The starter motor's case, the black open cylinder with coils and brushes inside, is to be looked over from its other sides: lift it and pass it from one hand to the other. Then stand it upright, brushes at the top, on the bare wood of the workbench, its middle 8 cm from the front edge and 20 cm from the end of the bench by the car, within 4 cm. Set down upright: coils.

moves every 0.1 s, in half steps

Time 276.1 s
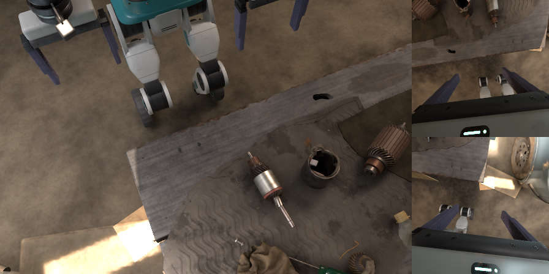C564 R430662369500600500407500462128e365607406 L531663391500600500407500462128e564607457

L500500500500500500484
R506502499497496497500 L507504489494500499500
R515504497492492492500 L514510472487500495500
R528510496487488485500 L528524449479500491500
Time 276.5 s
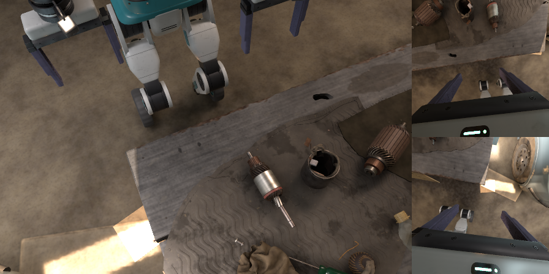C564 R432662369504600496409502459128e364607406 L533664387502600494407500462112e565607457

R540516495484484480500 L541538425472500488500
R546522494482482480500 L548550412470500487500
R548524494480482479500 L551554411468500489500
R548524496480482479500 L551558411468500489500e510526492
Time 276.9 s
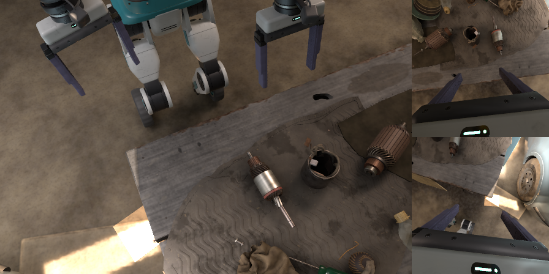C564 R442667368521597484416509446128e360612406 L544675368511595472407500462112e567612456

R548524496482482480500 L549558411468500487500
R548524496482482480500 L549558409468500487500
R548524496480482479500e485522503 L549560409468500489500
R544524498480482479500e480524506 L545558420466500488500
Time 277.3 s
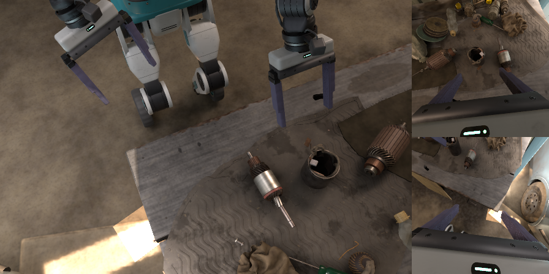C564 R453672367537589474426512434128e356617407 L555688349520585452408500462112e568620452

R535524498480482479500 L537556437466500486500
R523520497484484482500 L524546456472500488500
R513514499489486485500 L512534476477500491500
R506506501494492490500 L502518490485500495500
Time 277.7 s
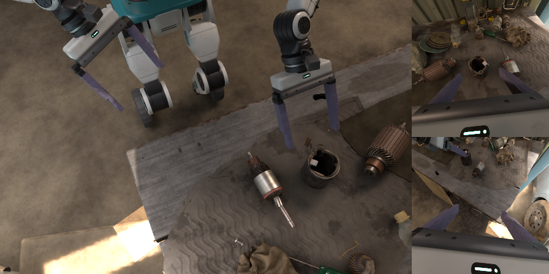C564 R457676367551581470436513425128e351624408 L559697341526573437408500462112e569626450

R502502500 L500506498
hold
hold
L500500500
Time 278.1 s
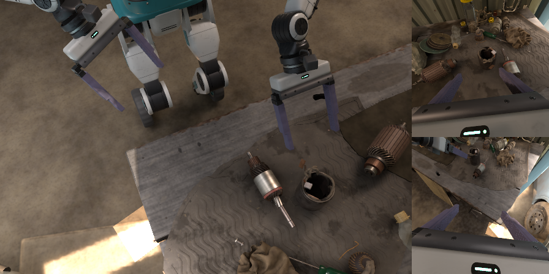C564 R457676367552580470436513424128e350625409 L559697341527572436408500462112e569627451

hold
L500500498500500500490
L496500489496500499500
L490498479491500496500
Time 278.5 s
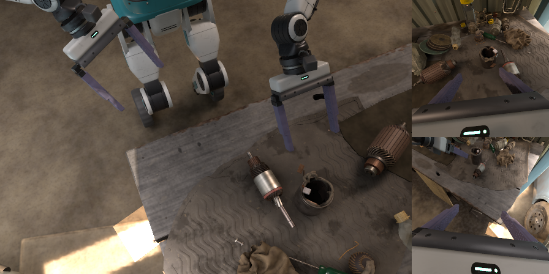C564 R457676367552580470436513424128e351625409 L559697339527570434408500462112e569627450

L483498467487500495500
L480500461485502495500
L485500466487502495500
L491500477491500496500
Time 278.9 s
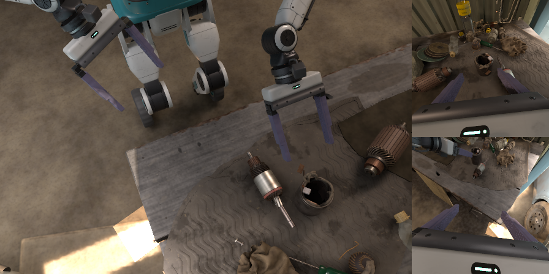C564 R457676367552580470436513424128e351625409 L555697332529563428407500462102e565630446

L494500488
hold
hold
L501502496
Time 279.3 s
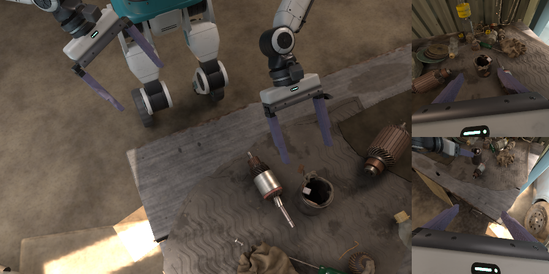C564 R457676367552580470436513424128e351625409 L555697331530562427407500462102e564630445

L502512474
L503524449
L510540430
L517548424
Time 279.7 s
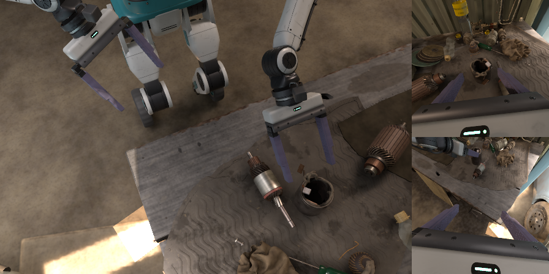C564 R457676367552580470436513424128e351625409 L557703320530562428407500462102e557637439

L520548431
L519542445
L515530462
L511518478
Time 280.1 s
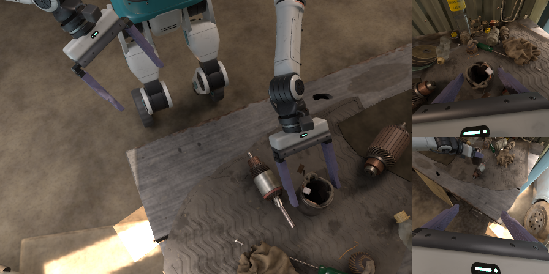C564 R457676367552580470436513424128e351625409 L560711309530562427407500462102e543651432

L506508491
hold
hold
L500500498500500500460
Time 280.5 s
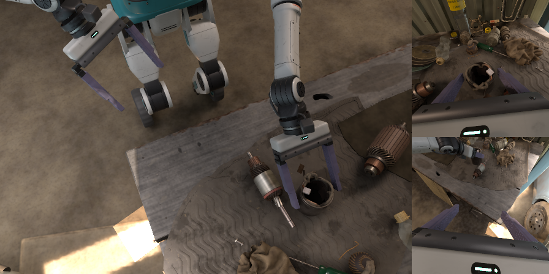C564 R457676367552580470436513424128e351625409 L561712309530562427407500462102e540654431

L500500498500500500460
L500500500500500500460
hold
L500500500500500500460
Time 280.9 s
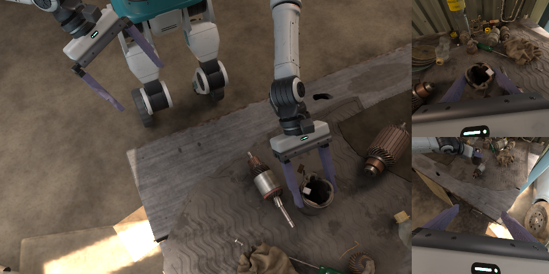C564 R457676367552580470436513424128e351625409 L561712308530562427407500463080e539654431

L500500500500500500490
L500500500500500500490
L500500500500500500490
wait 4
R506502499497498497478 L500490500
R513504499493494494500 L500476502
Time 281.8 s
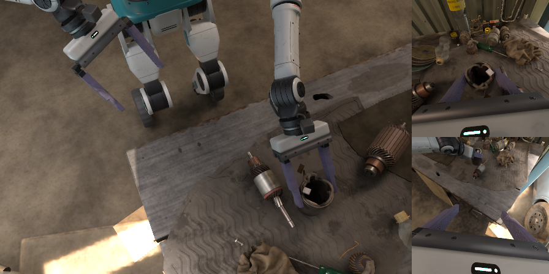C564 R458676367553579470436513424128e350625409 L561712308530562427407500463081e540654431

R520508500492492492500 L493450511
R526510502490492490500 L487422522498504500500
R528512502489492487500 L474416541496510499500
R529514500490492488500 L460432559496514499500
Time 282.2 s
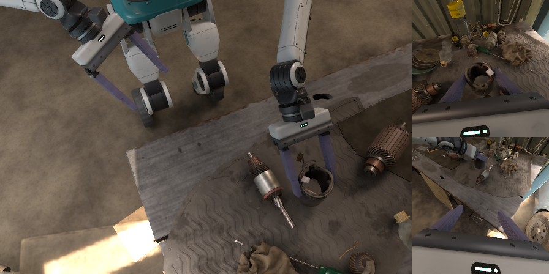C564 R463679367560573468442512419106e350628408 L557701314527562427406500466081e551641435

R529516500490492488500 L442450565498518500500
R531516501488492489500 L432464567498520500500
R531518501488492489500 L425474567498520502500
R531516501490492488500 L423482569498520502500e532468532
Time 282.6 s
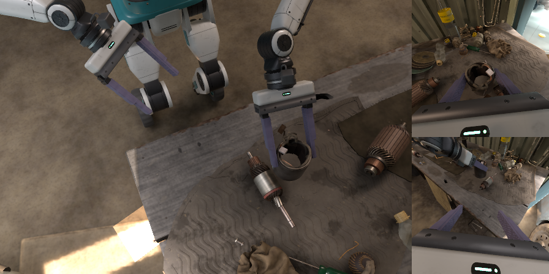C564 R470683366568565466448510415106e352630406 L544696328517562424402500479081e563630444

R531516501490492488500e508508490 L419486568498520500500e525474526
R531516501489492487500 L419488568498522500500e521482523
R530516503488492489500 L421488568498522500500e521486523
R530516503488492489500 L421488568498520500500e514488518
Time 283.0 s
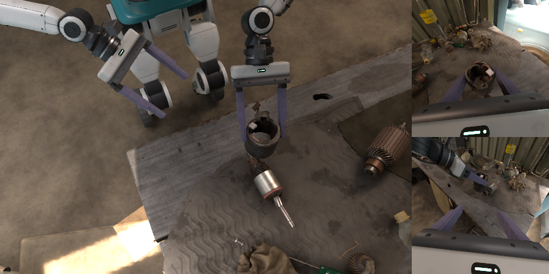C564 R477687366575557466454508411106e354633403 L527696343505563422400500494081e568626450

R531516501490492488500 L420486566498520502500e511490515
R529518500490492488500 L420486562498522502500e506494510
R528516502489490487500 L429486550496522499500e501494504
R526516502489490487500 L438488537496520501500e500494502
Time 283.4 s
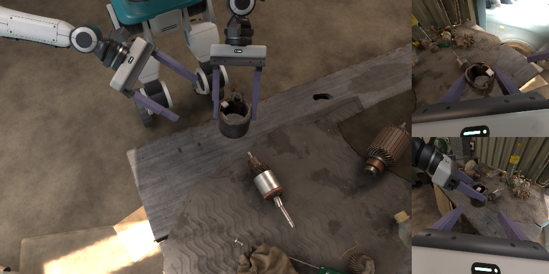C564 R484691367582547468461505408106e356640399 L511695356493562422400500509081e570625452

R520516500488492489500 L452488524498516502500
R514514501490492490500 L466490513498512500500
R506510501492494490500 L483490504498508500500
R500506502494496492500
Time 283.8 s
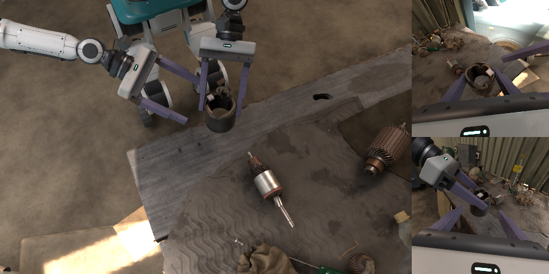C564 R487694367587538470467501406106e357649399 L503695359485562423402500519081e569624451

R500504502 L500490500
hold
hold
hold
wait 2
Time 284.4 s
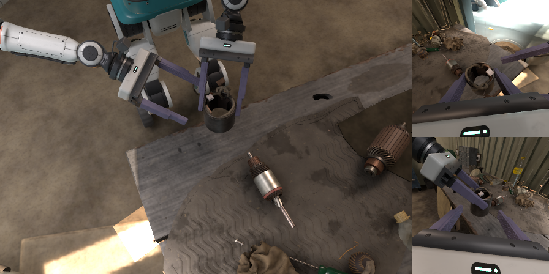C564 R487695367588536470468500405106e356651400 L503695359485562423402500519081e569624451

R500496502
L499492504
hold
L500492502
hold
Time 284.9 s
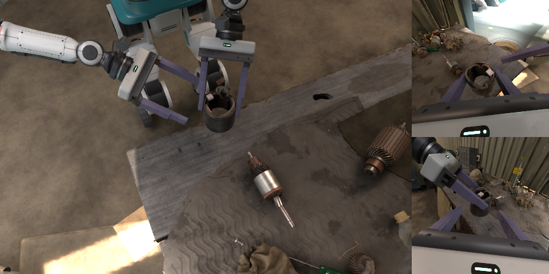C564 R487694367588536470468500405106e356650400 L503694359485562423402500519081e569624452

R500500500
R515506495e510518492
R536514488e529534480
R553522481e545542471
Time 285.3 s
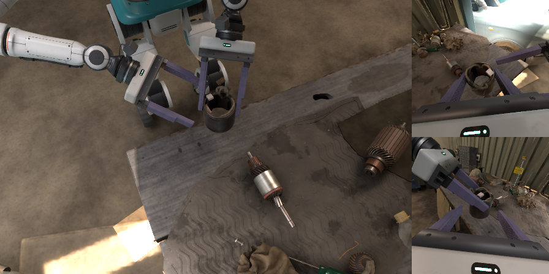C564 R493696365588536470468500405106e359654397 L503695359485562423402500519081e569624452

R563526477e558550470
R562526479e557548474
R553522483500500500460e550538480
R538514488498500500460e535530489
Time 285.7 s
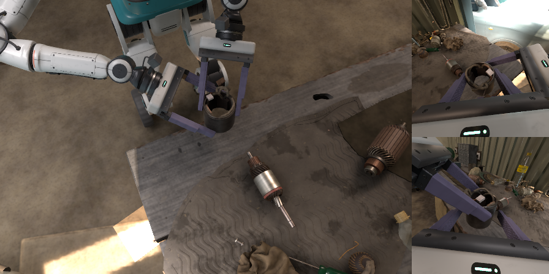C564 R505702361588536470468500405106e371663392 L503695359485562423402500519081e569624452

R522506493498500500460e521524497
R511502498e511512498
hold
R500498502500500500460
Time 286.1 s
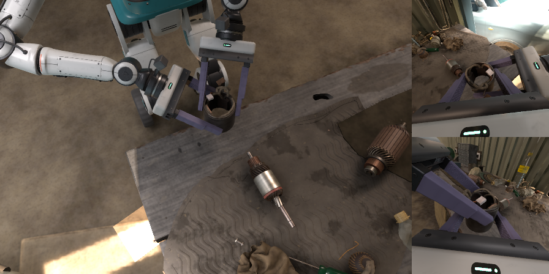C564 R507703360588536470468500405081e374666391 L503694359485562423402500519081e569624452

R498500500500500500490
R498500500500500500490
R498500500500502500490
hold
R500498500500500500500
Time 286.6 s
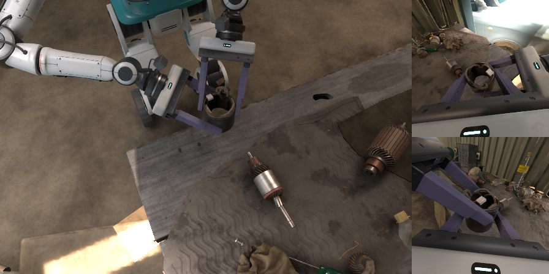C564 R507703360588536470468500405081e374666391 L503695359485562423402500519081e569624452

hold
hold
L499494504498500500500
hold
hold
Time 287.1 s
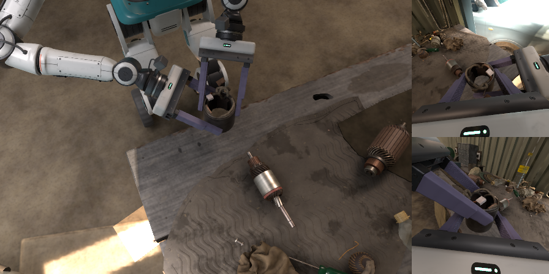C564 R507703360588536470468500405081e374666391 L503695359485562423402500519081e569624452

L500498502500500500514
hold
hold
R500496502
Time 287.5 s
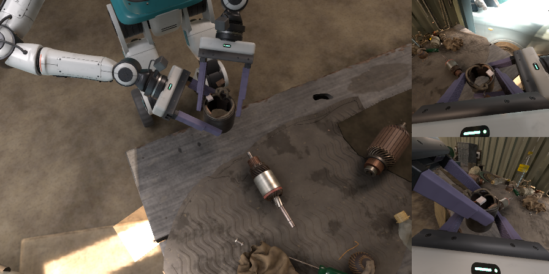C564 R507704360588538470467500405081e374666391 L503694359485562423402500519094e569624451

hold
hold
L501502504
L503494513
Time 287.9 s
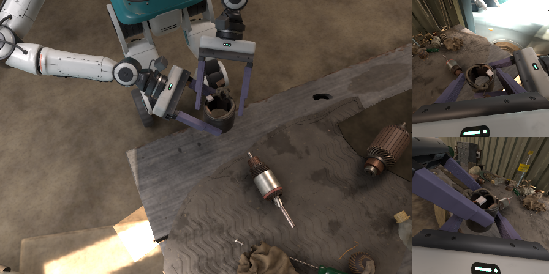C564 R507704360588537470468500405081e374666391 L503694359485562423402500519095e569624452

L504482526
R498492500 L508464547
R495492497 L512448566500500500517
R485494484 L514440575
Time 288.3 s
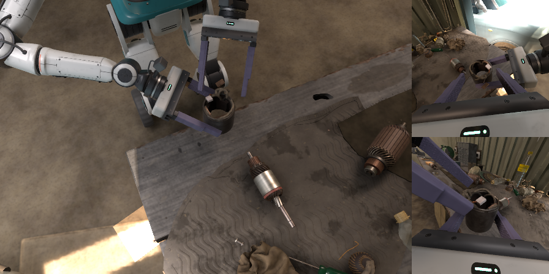C564 R507703359588537470468500405081e374666391 L505685370485562423402500519095e574619459

R476494472 L512442572
R461506454 L510456558
R453518446 L506472538
R456536451 L504486519
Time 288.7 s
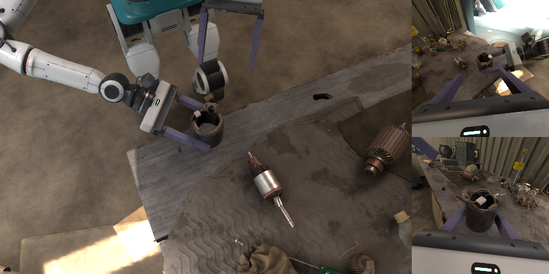C564 R498707349588537470468500405081e371660391 L507677381485562423402500519112e578613470

R467548464
R482552482
R493546494
R498532500
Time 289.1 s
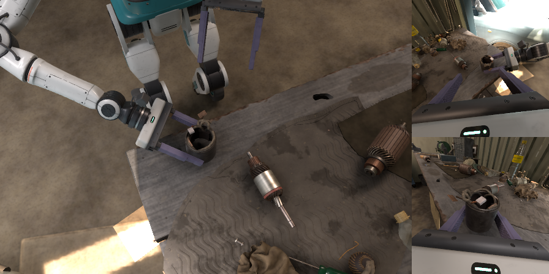C564 R495719345588537470468500405081e371664392 L507677381485562423402500519112e578613471

R500520502
R500508502
R500504502
hold
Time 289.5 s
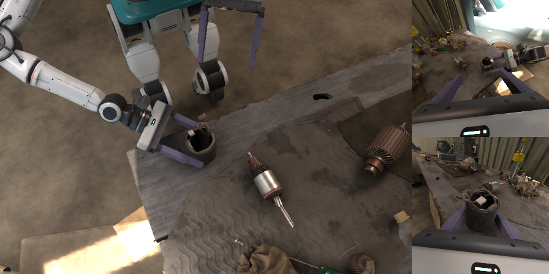C564 R495721345588536470468500405081e372667392 L507677381485562423402500519112e578613471

L500500502
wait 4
R500504502500500500514
hold
hold
hold
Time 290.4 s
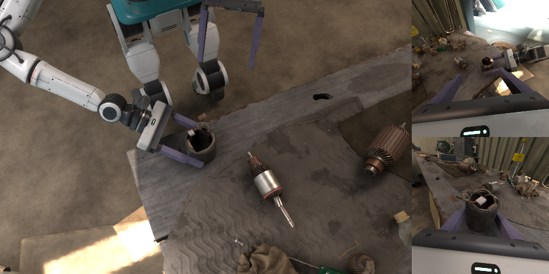C564 R495721345588536470468500405081e372667392 L507677381485562423402500519112e578613471

hold
hold
R494498501500500500517
R478492505
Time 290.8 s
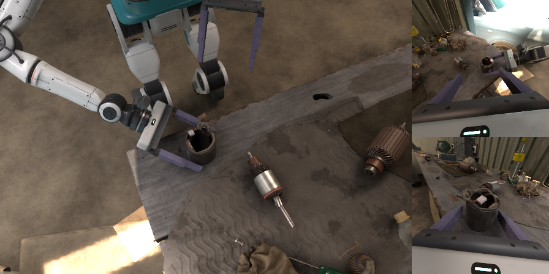C564 R495721345588536470468500405112e372667393 L507677381485562423402500519112e578613471

R458482515
R433472524
R418466529
R413464530
